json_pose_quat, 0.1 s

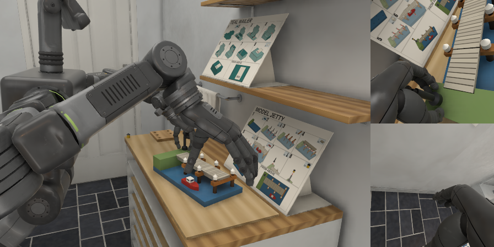R 399 -422 1053, 0 0 -100, 91 -42 0, 96, tips 15 -12 123, 21 106 124, 4 106 125, -13 107 122, -28 104 102. L 460 272 845, -1 1 -100, -91 42 1, 32, tips 15 -23 124, 24 -70 125, 6 -70 126, -10 -41 66, -22 -39 59. Base. Camera 242 -919 1295, 18 95 -27, 98 -18 0
{"right": {"position": [0.399, -0.422, 1.053], "rotation": [0.000, -0.843, -0.538, 0.000], "gripper": 0.096, "thumb": [0.015, -0.012, 0.123], "index": [0.021, 0.106, 0.124], "middle": [0.004, 0.106, 0.125], "ring": [-0.013, 0.107, 0.122], "little": [-0.028, 0.104, 0.102]}, "left": {"position": [0.460, 0.272, 0.845], "rotation": [0.001, 0.538, -0.843, -0.006], "gripper": 0.032, "thumb": [0.015, -0.023, 0.124], "index": [0.024, -0.070, 0.125], "middle": [0.006, -0.070, 0.126], "ring": [-0.010, -0.041, 0.066], "little": [-0.022, -0.039, 0.059]}, "base": [0.000, 0.000, 0.000]}

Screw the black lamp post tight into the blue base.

{"left": {"position": [0.461, 0.273, 0.845], "rotation": [0.002, 0.689, -0.725, -0.006], "index": [0.024, -0.071, 0.125], "little": [-0.022, -0.039, 0.060]}}
